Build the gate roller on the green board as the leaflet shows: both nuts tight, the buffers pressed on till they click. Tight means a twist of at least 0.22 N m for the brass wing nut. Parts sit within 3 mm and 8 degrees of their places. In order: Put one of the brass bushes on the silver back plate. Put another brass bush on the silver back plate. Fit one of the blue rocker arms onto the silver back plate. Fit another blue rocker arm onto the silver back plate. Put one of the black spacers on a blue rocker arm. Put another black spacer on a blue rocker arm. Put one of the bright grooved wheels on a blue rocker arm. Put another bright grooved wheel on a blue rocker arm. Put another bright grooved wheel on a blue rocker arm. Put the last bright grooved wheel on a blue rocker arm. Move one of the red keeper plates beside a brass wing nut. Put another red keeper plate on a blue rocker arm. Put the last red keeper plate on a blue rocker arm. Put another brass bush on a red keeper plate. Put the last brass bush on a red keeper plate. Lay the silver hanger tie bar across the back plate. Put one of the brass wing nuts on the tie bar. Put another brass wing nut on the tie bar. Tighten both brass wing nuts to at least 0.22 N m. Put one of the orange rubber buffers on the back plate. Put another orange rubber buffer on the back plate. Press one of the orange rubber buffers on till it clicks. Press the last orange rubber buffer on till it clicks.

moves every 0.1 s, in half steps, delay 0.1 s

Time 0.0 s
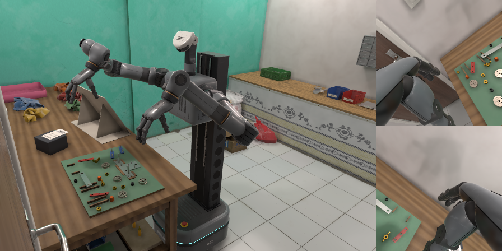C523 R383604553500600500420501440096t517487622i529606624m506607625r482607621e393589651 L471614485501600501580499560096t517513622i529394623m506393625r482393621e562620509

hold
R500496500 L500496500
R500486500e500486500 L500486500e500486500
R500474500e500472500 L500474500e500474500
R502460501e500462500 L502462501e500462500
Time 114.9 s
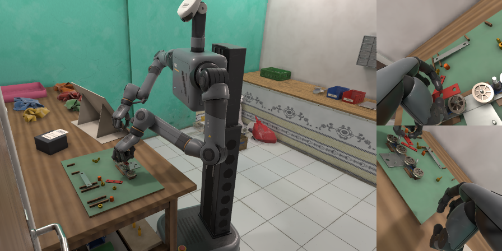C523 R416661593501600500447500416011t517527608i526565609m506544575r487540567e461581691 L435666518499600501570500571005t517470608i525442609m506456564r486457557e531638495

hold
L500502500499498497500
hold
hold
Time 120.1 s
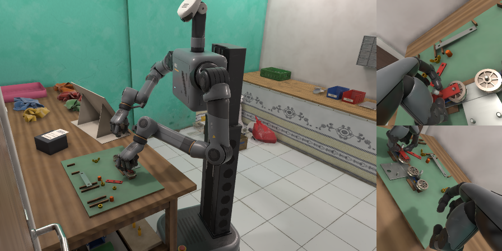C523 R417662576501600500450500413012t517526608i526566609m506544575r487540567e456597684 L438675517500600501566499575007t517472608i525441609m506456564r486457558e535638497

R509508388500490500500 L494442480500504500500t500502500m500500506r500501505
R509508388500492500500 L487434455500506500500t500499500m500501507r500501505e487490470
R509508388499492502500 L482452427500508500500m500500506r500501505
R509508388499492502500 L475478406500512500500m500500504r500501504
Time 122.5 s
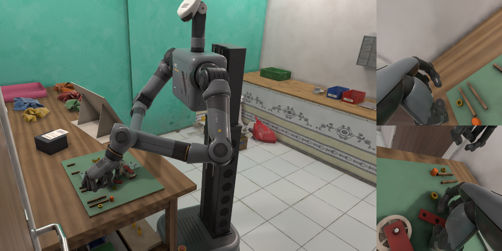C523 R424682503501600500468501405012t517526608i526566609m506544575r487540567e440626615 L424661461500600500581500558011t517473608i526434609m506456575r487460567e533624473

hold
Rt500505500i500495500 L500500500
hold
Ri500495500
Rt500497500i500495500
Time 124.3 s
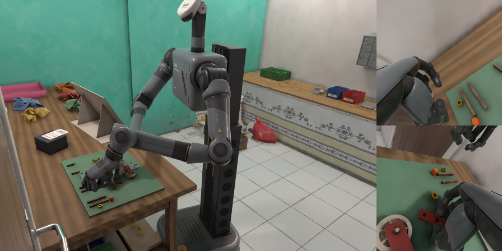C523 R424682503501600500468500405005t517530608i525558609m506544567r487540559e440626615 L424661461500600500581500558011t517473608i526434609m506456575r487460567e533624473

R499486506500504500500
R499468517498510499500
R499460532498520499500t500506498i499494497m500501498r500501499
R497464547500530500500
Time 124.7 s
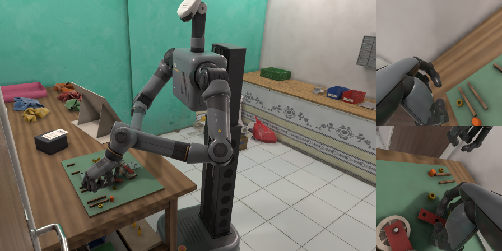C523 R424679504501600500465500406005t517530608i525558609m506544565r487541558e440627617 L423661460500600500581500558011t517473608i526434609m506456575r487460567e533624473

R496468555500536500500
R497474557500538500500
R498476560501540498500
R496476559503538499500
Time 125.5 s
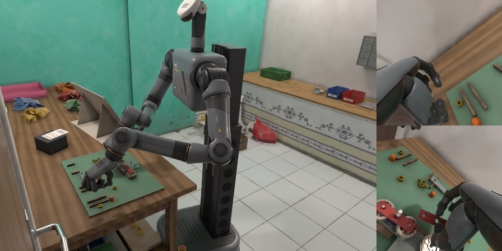C523 R422667528501600498422500437005t517529608i525557609m506545563r487542557e452633633 L424661461500600500581500558011t517473608i526434609m506456575r487460567e533624473

R495490557502534501500
R497508547502526501500
R499514532500516500500
R498508514500508500500
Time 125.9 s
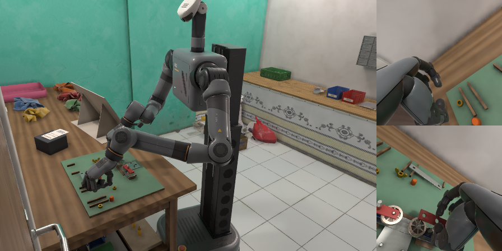C523 R421665540501600498409501458005t517529608i525557609m506545563r487542557e457635639 L424661461500600500581500558011t517473608i526434609m506456575r487460567e533624473

hold
hold
hold
R501502498502500501500
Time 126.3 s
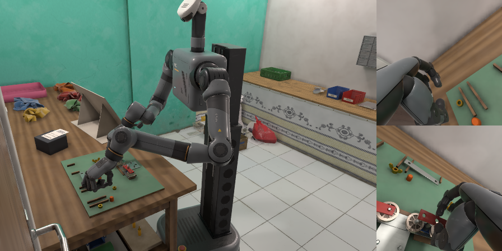C523 R420666542501600498408501461005t517529608i525557609m506545563r487542557e459635640 L424661460500600500581500558011t517473608i526434609m506456575r487460567e533624473

R501504498502498501500
R501506498
R500506500
R500506500
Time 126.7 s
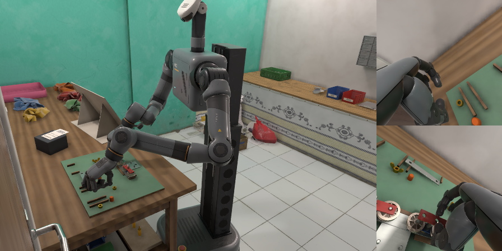C523 R421667541501600499408501460005t517529608i525557609m506545563r487542557e458635639 L424661461500600500581500558011t517473608i526434609m506456575r487460567e533624473

R500504500
R500504500
R500506500
R500508500t502507497r500501500
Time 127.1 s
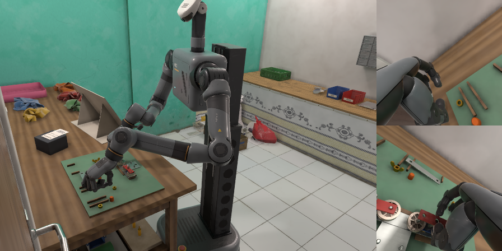C523 R421668541501600499408501461005t517529608i525557609m506545563r487542557e459635639 L424661461500600500581500558011t517473608i526434609m506456575r487460567e533624473

R500508500
R500510500
R500512500
R502512501
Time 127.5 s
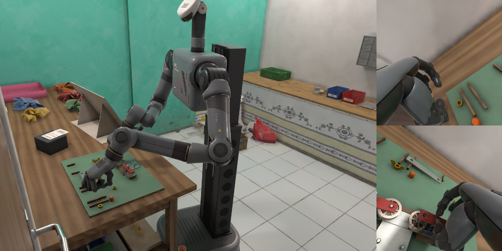C523 R420670541501600499408501460005t517529608i525557609m506545563r486543557e459635640 L424661461500600500581500558011t517473608i526434609m506456575r487460567e533624473

R502510501
R502514501
R498494499
hold
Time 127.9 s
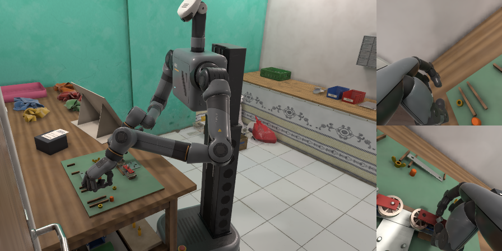C523 R421672541501600499408501461005t517530608i525558609m506545563r486543557e460635640 L424661461500600500581500558011t517473608i526434609m506456575r487460567e533624473

hold
hold
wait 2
R502498501
R502496501498498499500
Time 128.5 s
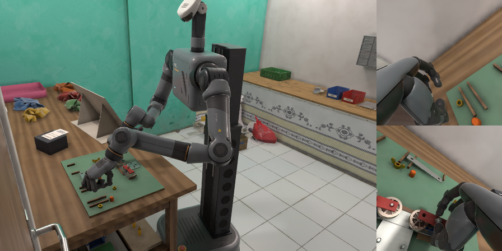C523 R420671541501600499408501461005t517530608i525558609m506545563r486543557e459635640 L424661461500600500581500558011t517473608i526434609m506456575r487460567e533624473

R499496502497498497500
R499500502
R500504500
R500506500
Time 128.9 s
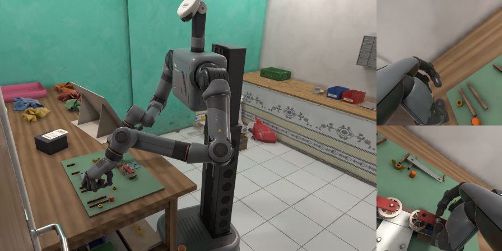C523 R421670541503600498409501460005t517530608i525558609m506545563r486543557e460635641 L424661461500600500581500558011t517473608i526434609m506456575r487460567e533624473

R500506500
R500508500
R500510500
R500508500
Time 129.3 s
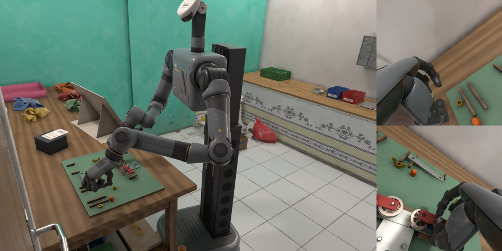C523 R420672541503600498408501460005t517530608i525558609m506545563r486543557e460635641 L424661461500600500581500558011t517473608i526434609m506456575r487460567e533624473

R500506500
R500504500
R502504501
R502506501
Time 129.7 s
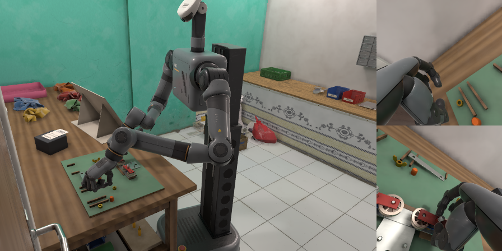C523 R421673541503600498408501460005t517530608i525558609m506545563r486543557e460635641 L424661461500600500581500558011t517473608i526434609m506456575r487460567e533624473

R500506500
R500504500
hold
hold
R500502500t501504499i500497499 L500516500
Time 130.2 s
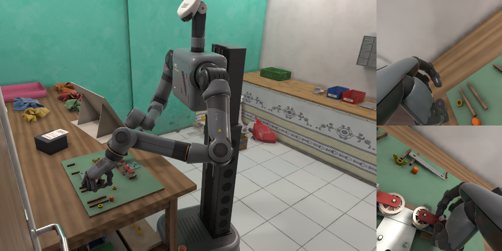C523 R421674541503600498408501460005t517530608i525558609m506545563r486543557e460635641 L424661461500600500581500558011t517473608i526434609m506456575r487460567e533624473

Rt500501500i500499500 L497536501
R500500500t500499500i500501500 L496554500
R499496502t500499500 L496562500
R498482510500494500500t500499500 L497558501
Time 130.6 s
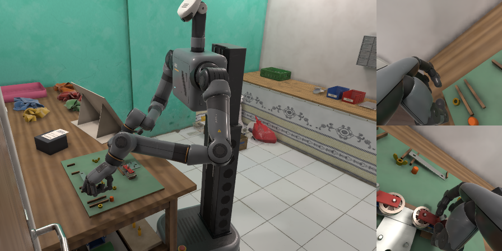C523 R421675541503600498408501460005t517530608i525558609m506545563r486543557e460635641 L423668461500600500581500558011t517473608i526434609m506456575r487460567e533626474

R498470521500488500500t500495500i501507500m500499505r500498504 L497542501
R496468533499478502500t500496500i501508500m500500506r500497506 L499522502
R494474543499470502500t500498500m500500506r500498507
R494480548502466501500m500500506r500499506
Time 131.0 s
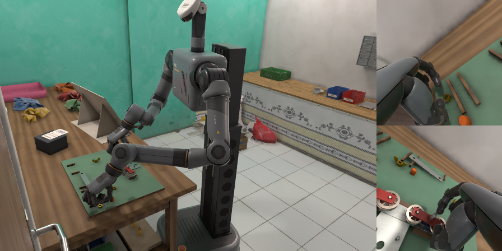C523 R420670545502600498412501452012t517526608i525564609m506544567r487541560e459633646 L422677461500600500581500558011t517473608i526434609m506456575r487460567e532628477

R494484550502466501500t500501500m500499505
R494486550500464500500m500499504r500500502e482446571
R494486550500464500500e480438570
R494484550500466500500 L500500500
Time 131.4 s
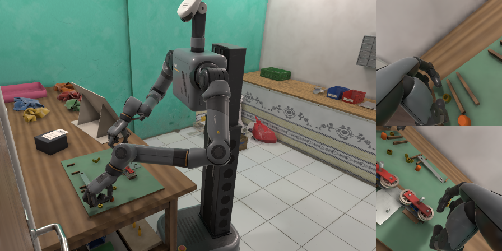C523 R419666556502600499428500431012t517526608i526566609m506544574r487540566e456624661 L423677461500600500581500558011t517473608i526434609m506456575r487460567e532628477

R496486550502466501500m500500501
R496486550502466501500
R494486550500466500500
R493488545500468500500
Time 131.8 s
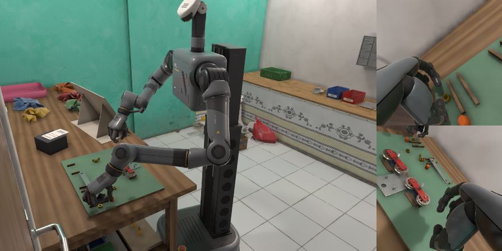C523 R417663567501600500448500414012t517526608i526566609m506543575r487540566e453609675 L423677461500600500581500558011t517473608i526434609m506456575r487460567e532628477

R494488539500472500500
R496492524500482500500
hold
hold
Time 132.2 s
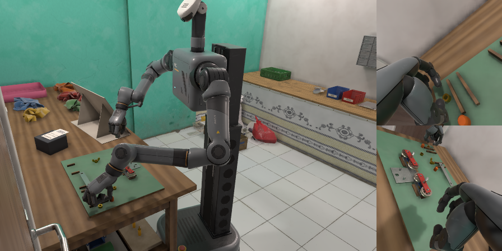C523 R416661575500600500466500406012t517526608i526566609m506543575r487540566e450595682 L422677461500600500581500558011t517473608i526434609m506456575r487460567e532628477

R500500500
L500502500
L500508500
L500514500
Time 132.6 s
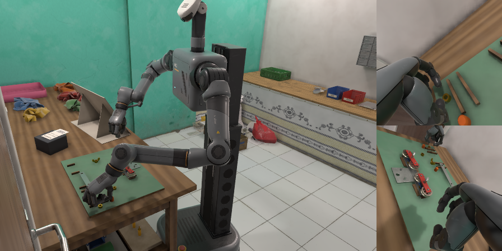C523 R416661575501600500466500406012t517526608i526566609m506543575r487540566e450594682 L422677461500600500581500558011t517473608i526434609m506456575r487460567e532628477

L500520500
L500522500
L500520500
L500516500
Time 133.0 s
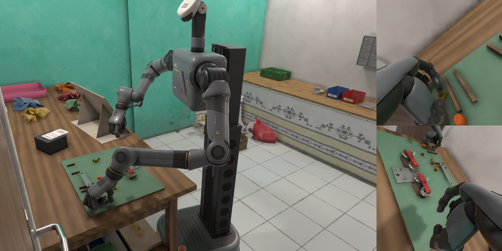C523 R416661575501600500466500406012t517526608i526566609m506543575r487540566e450594682 L423682461500600500581499558011t517473608i526434609m506456575r487460567e532628478

hold
hold
hold
Lt500495500i499505500
hold
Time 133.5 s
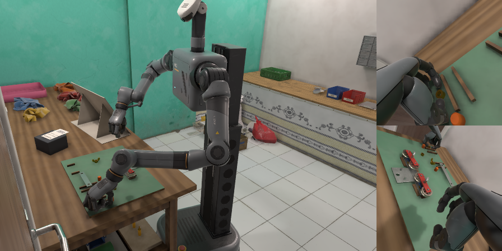C523 R416661575501600500466500406012t517526608i526566609m506543575r487540566e450594682 L422683461500600500581500558011t517473608i526435609m506456575r487460567e532629478

Li499506500
Li499506500
Li499506500
Lt501502499i500502498
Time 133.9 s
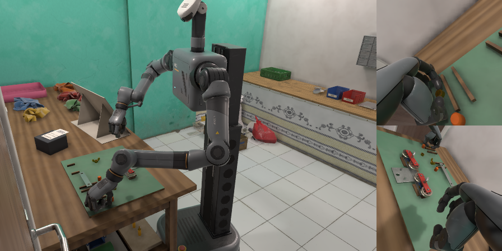C523 R416661575501600500466500406012t517526608i526566609m506543575r487540566e450594682 L422683461500600500581500558004t517469608i525442610m506456575r487460567e532629478

L500502500t501498498i500503497m500500497r500500498
Lt502494497i500505496r500500497
Lt501493497m500500497
Lt501492497i500507497m500500497r500500497
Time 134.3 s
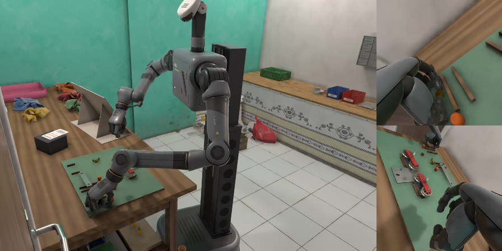C523 R416661575501600500466500406012t517526608i526566609m506543575r487540566e450594682 L422683461500600500581500558003t518469607i525443608m506456573r487460565e532629479

Lm500500497r500500497
Lt501493498m500500497r500500497
Lm500500497r500500497
L503488503m500500497
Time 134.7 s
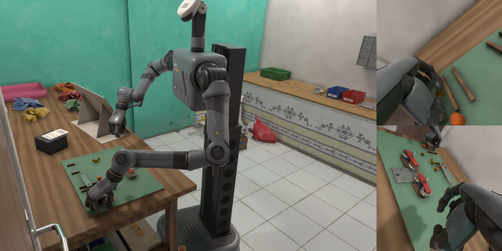C523 R416661575501600500466500406012t517526608i526566609m506543575r487540566e450594682 L422683461500600500581500558003t517468607i525443609m506456569r487460561e532629479

L504470511m500500497r500499497
L510458528500506500500
L516456557500514500500m500500497r500499498e521492492
L521464581500520500500
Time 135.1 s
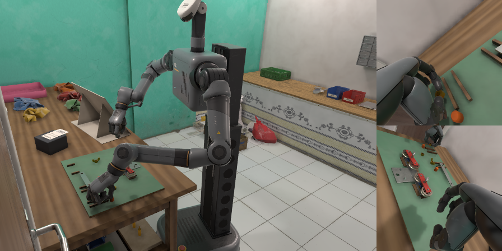C523 R416661575501600500466500406012t517526608i526566609m506543575r487540566e450594682 L424677465500600500583500556003t517468607i525443609m506456565r487459558e534628478

L525474592500522500500
L528480597500522500500m500499499r500499499
L528484597500522500500
L528484597500522500500
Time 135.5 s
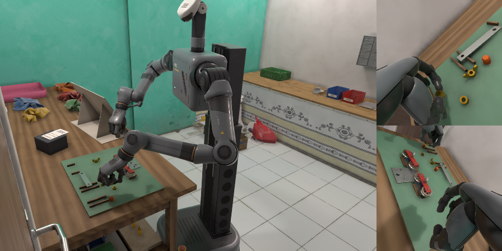C523 R416661575501600500466500406012t517526608i526566609m506543575r487540566e450594682 L429671485499600500591501542003t517468607i525443609m506455563r486458557e539628479

L528484597500522500500
L528482597502522501500
L527484593502522501500e506504507
L522490579500518500500e502504505
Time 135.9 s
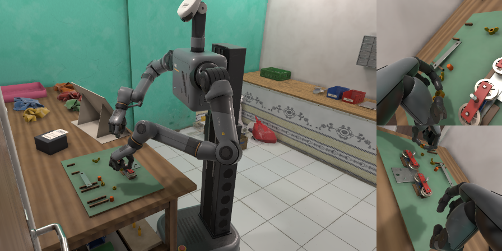C523 R416661575501600500466500406012t517526608i526566609m506543575r487540566e450594682 L434667506499600500596501527003t517468607i525443609m506455563r486457556e543630482

L516500559500512500500
L508506536502508501500
L504504515
hold
